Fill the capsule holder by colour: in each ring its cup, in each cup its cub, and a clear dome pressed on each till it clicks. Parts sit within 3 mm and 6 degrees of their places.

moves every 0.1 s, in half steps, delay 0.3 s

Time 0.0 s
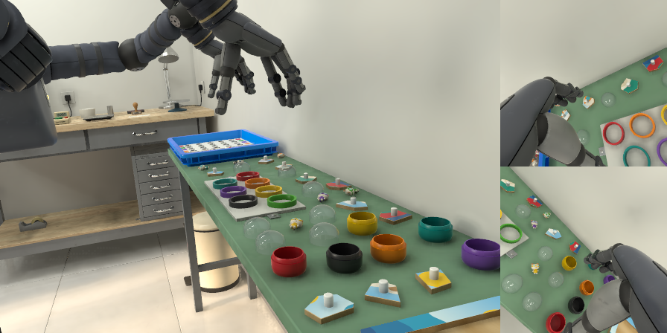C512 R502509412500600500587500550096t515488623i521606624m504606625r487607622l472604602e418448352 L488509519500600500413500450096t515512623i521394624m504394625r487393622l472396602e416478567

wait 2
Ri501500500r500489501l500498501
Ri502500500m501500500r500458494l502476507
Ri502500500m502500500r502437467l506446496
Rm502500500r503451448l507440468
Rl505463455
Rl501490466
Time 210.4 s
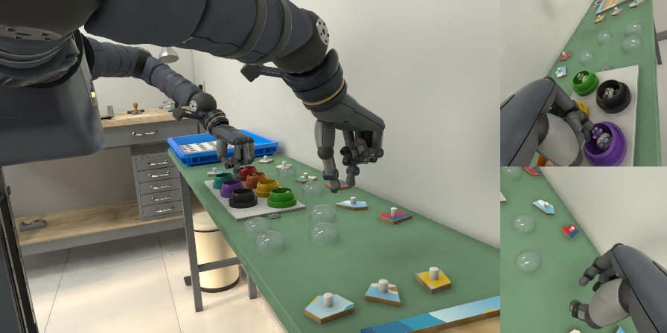C512 R532539396500600500574500567012t515528624i515566625m507544574r490541566l479539560e469479314 L488558496506597476425520563000t521456580i517453624m506457574r490460566l478461560e416484574

L500510500
L498508499
L497508500
L495510504
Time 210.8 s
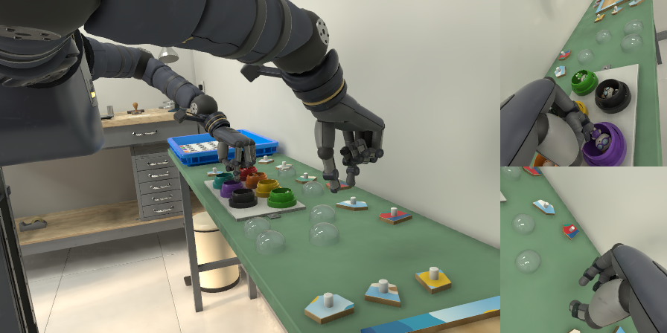C512 R532539396500600500574500567012t515528624i515566625m507544574r490541566l479539560e469479314 L489561496507597476425520563000t521456580i518455624m506457574r490460566l478461560e418485574

L494512505
L495514504
L498512503
L499506502
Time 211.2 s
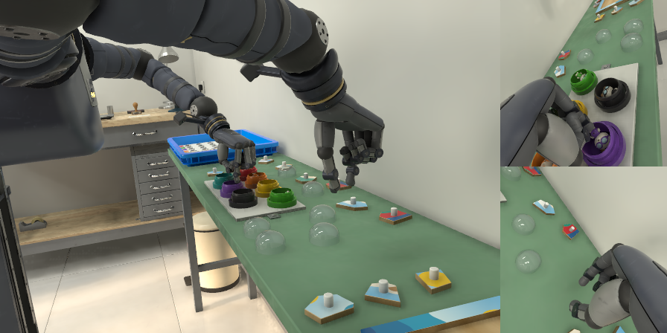C512 R532539396500600500574500567012t515528624i515566625m507544574r490541566l479539560e469479314 L489561495507597476425521563000t521456580i518454624m506457574r490460566l478461560e417485574

L497504500
L497502500
hold
hold
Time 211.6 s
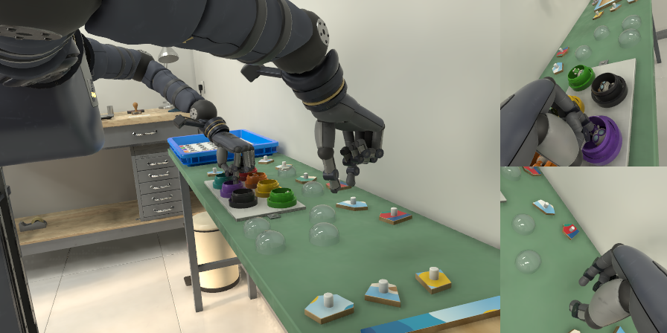C512 R532539396500600500574500567012t515528624i515566625m507544574r490541566l479539560e469479314 L488564496506597476425520563000t521456580i518454624m506457574r490460566l478461560e417486574

L500492500
L498484499
L500476500
L500474500
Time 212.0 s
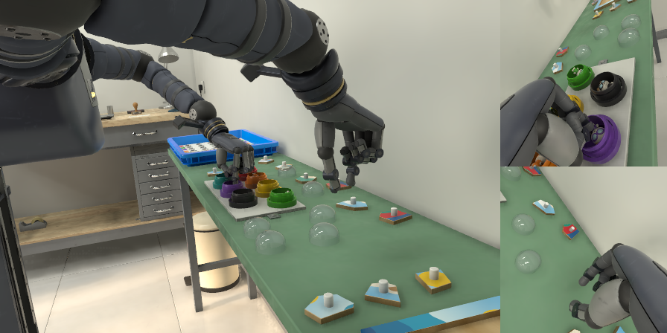C512 R532539396500600500574500567012t515528624i515566625m507544574r490541566l479539560e469479314 L487563496506597476425520563000t521456580i518454624m506457574r490460566l478461560e417486574

L500482500
hold
hold
hold
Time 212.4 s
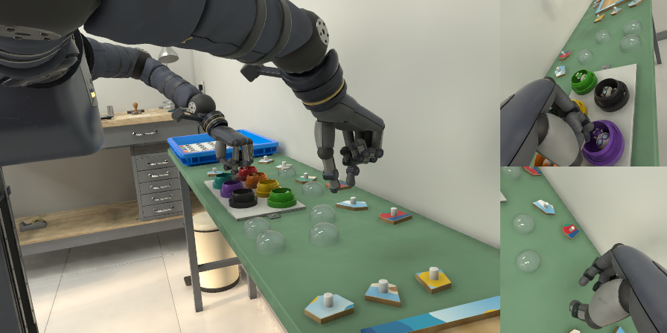C512 R532539396500600500574500567012t515528624i515566625m507544574r490541566l479539560e469479314 L487559496507597476425520563000t521456580i518454624m506457574r490460566l478461560e415484574

L489508494
L478514489498500499500
L482518491
L491520498
L497516500
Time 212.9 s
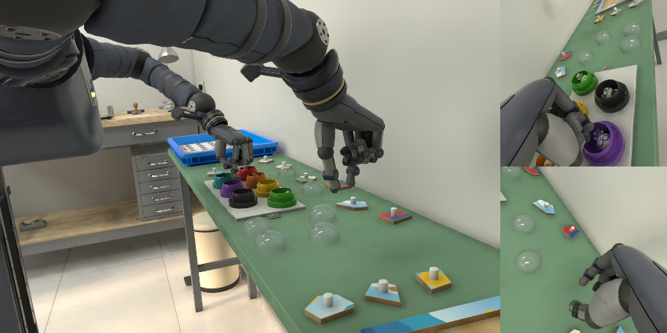C512 R532539396500600500574500567012t515528624i515566625m507544574r490541566l479539560e469479314 L486560495506597476425520563000t521456580i518454624m506457574r490460566l478461560e414486575

L500510500
L502504501
L500500503
L499498504
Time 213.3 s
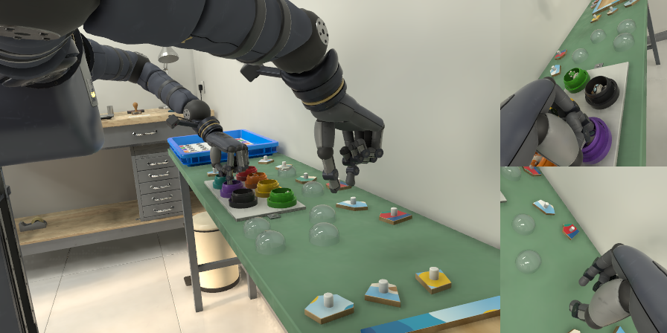C512 R532539396500600500574500567012t515528624i515566625m507544574r490541566l479539560e469479314 L484563495507597476425521563000t521456580i518454624m506457574r490460566l478461560e414488574

L498500506
L499500504
L499500504
hold
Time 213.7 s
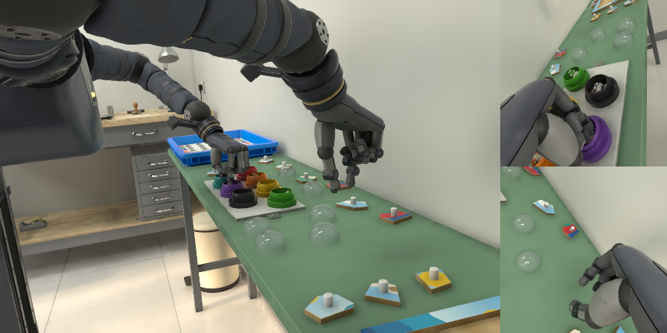C512 R532539396500600500574500567012t515528624i515566625m507544574r490541566l479539560e469479314 L484563495507597476425521563000t521456580i518454624m506457574r490460566l478461560e414487575

hold
L500494500
L501488498
L501480498
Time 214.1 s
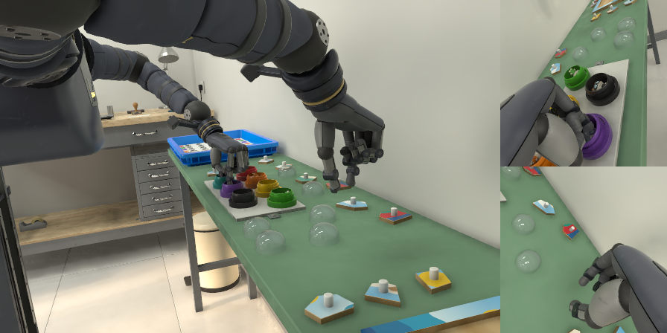C512 R532539396500600500574500567012t515528624i515566625m507544574r490541566l479539560e469479314 L484563496507597476425521563000t521456580i518454624m506457574r490460566l478461560e413487575

L500474500
L497480500
L498492499
hold
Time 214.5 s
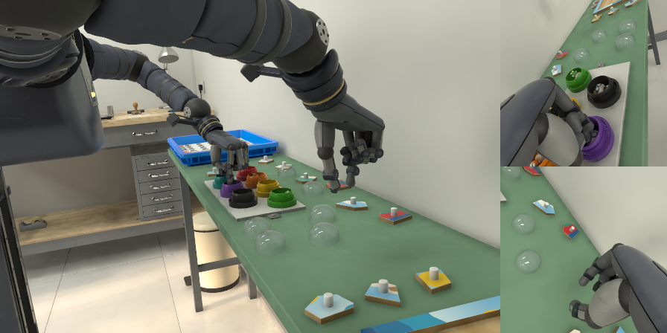C512 R532539396500600500574500567012t515528624i515566625m507544574r490541566l479539560e469479314 L484560496507597476425521563000t521456580i518454624m506457574r490460566l478461560e412485575

hold
L498500509500498500500
L494498521500494500500
L489496544500490500500e460488507
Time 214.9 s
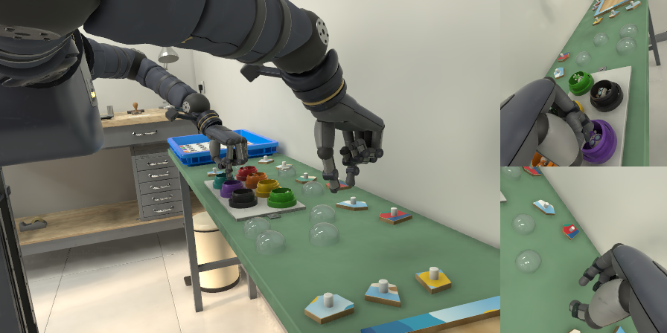C512 R532539396500600500574500567012t515528624i515566625m507544574r490541566l479539560e469479314 L484558496507597476425521563000t521456580i518454624m506457574r490460566l478461560e412485575

L487498568500486500500
L485500579500482500500
L484502578502482501500
L487502560502488501500
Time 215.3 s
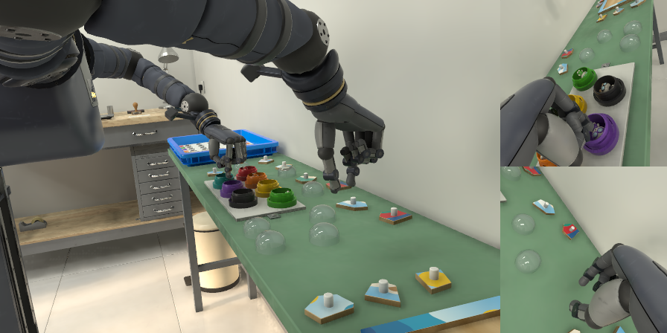C512 R532539396500600500574500567012t515528624i515566625m507544574r490541566l479539560e469479314 L483558503508597476422521559000t521456580i518454624m506457574r490460566l478461560e404483576

L491500538500492500500
L497500518
L500500507
hold
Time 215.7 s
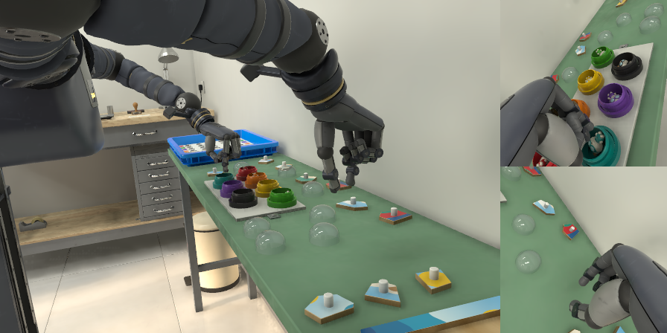C512 R532539396500600500574500567012t515528624i515566625m507544574r490541566l479539560e469479314 L480558517511597478416521550000t521456580i518454624m506457574r490460566l478461560e392484576

hold
L494504485
L489508472
L491512478
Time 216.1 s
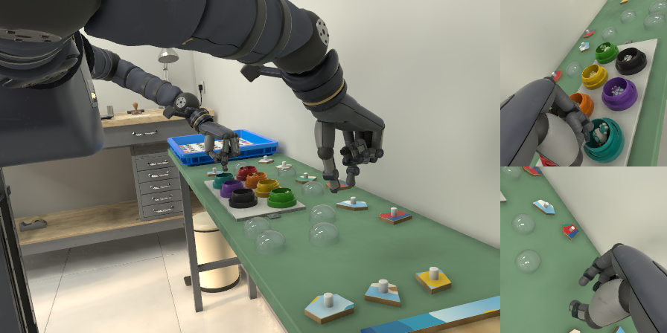C512 R532539396500600500574500567012t515528624i515566625m507544574r490541566l479539560e469479314 L480558519511597478415521549000t521456580i518454624m506457574r490460566l478461560e391484576

L496516489
L498514499
L500510500
L500510503
